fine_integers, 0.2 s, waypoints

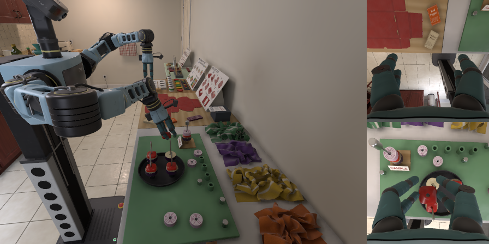R 495 -135 1037, 42 3 -91, 5 -100 -1, 32, tips 19 -24 131, 19 23 131, -19 26 131, -19 -26 132. L 402 305 1170, 0 0 -100, 0 -100 0, 112, tips 19 66 131, 19 -66 131, -19 -66 131, -19 66 131. Base. Camera 455 -787 1444, 13 87 -48, 99 -14 2
49526,-13517,103693,-30472,-697,-6690,3153,1857,-2427,13130,1857,2346,13100,-1857,2600,13150,-1857,-2614,13159,40164,30452,116958,31398,9,-30,11170,1856,6611,13104,1857,-6609,13103,-1857,-6609,13104,-1857,6614,13101,0,0,0

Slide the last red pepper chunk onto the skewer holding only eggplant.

50929,-15304,103687,-30681,168,-6830,3173,1857,-2420,13080,1857,2368,13104,-1857,1598,12900,-1857,-1614,12909,40200,30504,116937,31404,9,-16,11170,1856,6611,13104,1857,-6610,13103,-1857,-6609,13104,-1857,6614,13101,10,-27,-1
